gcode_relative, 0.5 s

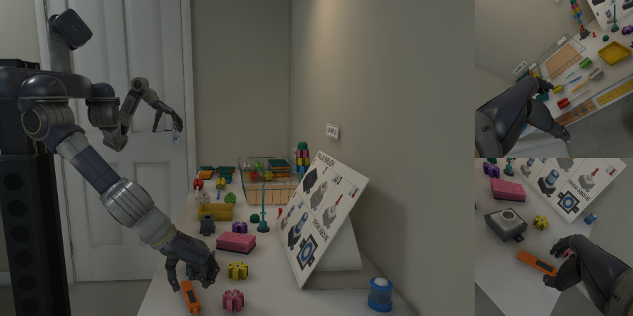R 484 -475 813, -4 12 -99, 95 30 0, 46, tips 15 16 124, 24 77 126, 7 77 125, -10 40 66, -22 39 60. L 292 406 1070, 0 0 -100, -100 0 0, 96, tips 15 12 123, 21 -106 124, 4 -106 125, -13 -107 122, -28 -104 102. Base. Camera 572 -1153 1204, 3 98 -17, 100 -3 -2

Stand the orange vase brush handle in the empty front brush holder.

T1 G91 G1 X-1.0 Y4.2 Z-34.7 A0.3 B-0.3 C0.0 S46.1
